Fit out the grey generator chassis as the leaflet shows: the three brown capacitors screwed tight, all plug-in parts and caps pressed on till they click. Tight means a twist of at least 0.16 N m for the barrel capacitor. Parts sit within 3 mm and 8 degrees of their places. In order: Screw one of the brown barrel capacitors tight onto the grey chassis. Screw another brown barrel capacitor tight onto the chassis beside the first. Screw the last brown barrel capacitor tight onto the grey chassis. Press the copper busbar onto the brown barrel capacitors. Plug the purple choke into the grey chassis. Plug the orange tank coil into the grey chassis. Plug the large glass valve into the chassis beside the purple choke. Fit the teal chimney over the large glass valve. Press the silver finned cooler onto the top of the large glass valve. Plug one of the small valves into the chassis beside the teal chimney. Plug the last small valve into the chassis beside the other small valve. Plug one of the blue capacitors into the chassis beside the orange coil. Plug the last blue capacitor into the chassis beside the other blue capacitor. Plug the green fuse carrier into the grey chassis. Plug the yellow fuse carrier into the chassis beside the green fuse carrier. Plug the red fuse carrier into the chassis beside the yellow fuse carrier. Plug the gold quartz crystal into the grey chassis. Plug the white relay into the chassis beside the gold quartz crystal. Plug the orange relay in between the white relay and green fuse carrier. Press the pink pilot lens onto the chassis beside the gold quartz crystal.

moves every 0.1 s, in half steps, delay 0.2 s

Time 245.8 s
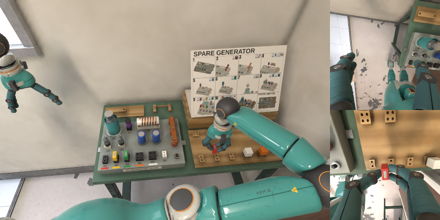C549 R541674352500600500600500508009t500487644i512513646m488513646e587612294 L384628367500600499598500518126t500575645i512426647m488426647e345598310

R372476494
R372480494500500500500
R372482492e430532644
R372484492500500502500
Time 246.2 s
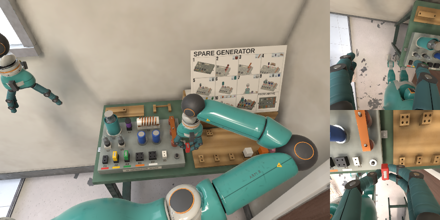C549 R513669350500600500600500508009t500487644i512513646m488513646e581620323 L384628367500600499598500518126t500575645i512426647m488426647e345598310

R370484492
R370484492
R372484492e368490584
R372486490
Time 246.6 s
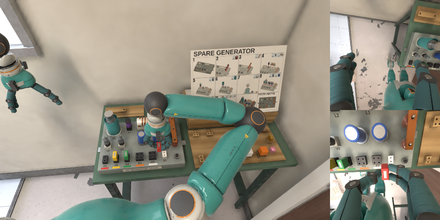C549 R485665349500600500600500508009t500487644i512513646m488513646e557624351 L384628367500600499598500518126t500575645i512426647m488426647e345598310

R374488490502500502500
R378492492
R390498492
R402506492
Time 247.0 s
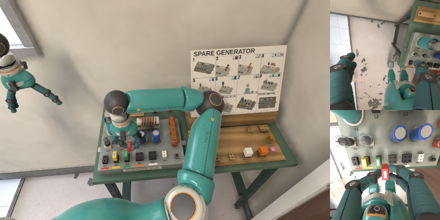C549 R460663347500600500600500508009t500487644i512513646m488513646e535621361 L384628367500600499598500518126t500575645i512426647m488426647e345598310

R420520494500498502500
R440532496
R462540498
R478542500
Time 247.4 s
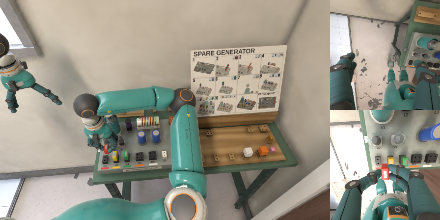C549 R439666346500600500600500509009t500487644i512513646m488513646e509622364 L384628367500600499598500518126t500575645i512426647m488426647e345598310

R490534500
R498526500
R500514498
R500504500
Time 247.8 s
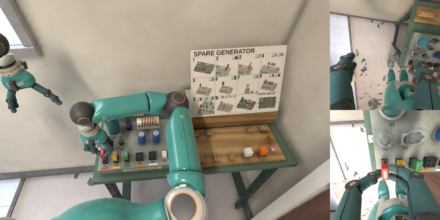C549 R436673346499600500600501509009t500487644i512513646m488513646e507626365 L384628367500600499598500518126t500575645i512426647m488426647e345598310

hold
hold
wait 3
R500502500500500498500
R498506502500498492500
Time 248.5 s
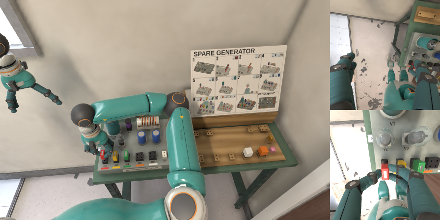C549 R436675346499600500600501509009t500487644i512513646m488513646e507627365 L384628367500600499598500518126t500575645i512426647m488426647e345598310

R496510502498498492500
R498512500
R500512500500500498500
R500510500
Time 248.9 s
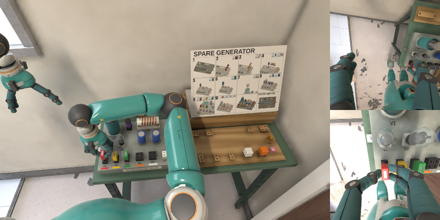C549 R435677346503600499599497510009t500487644i512513646m488513646e505628365 L384628367500600499598500518126t500575645i512426647m488426647e345598310

R500510500
R500514500
R500516500
R500516500
